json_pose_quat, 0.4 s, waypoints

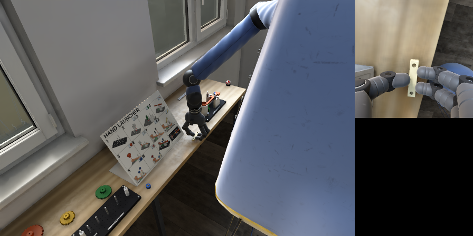R 563 -365 779, -1 0 -100, -99 -14 1, 9, tips 0 -18 158, 15 14 159, -15 13 160. Base. Camera 8 454 1701, 50 -61 -62, -81 -58 -8
{"arm": {"position": [0.563, -0.365, 0.779], "rotation": [0.000, 0.756, -0.655, -0.004], "gripper": 0.009, "thumb": [0.000, -0.018, 0.158], "index": [0.015, 0.014, 0.159], "middle": [-0.015, 0.013, 0.160]}, "base": [0.000, 0.000, 0.000]}

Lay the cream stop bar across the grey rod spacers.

{"arm": {"position": [0.578, -0.427, 0.848], "rotation": [-0.030, 0.602, -0.796, 0.050], "gripper": 0.000, "thumb": [0.000, -0.012, 0.155], "index": [0.015, 0.009, 0.157], "middle": [-0.015, 0.008, 0.157]}}
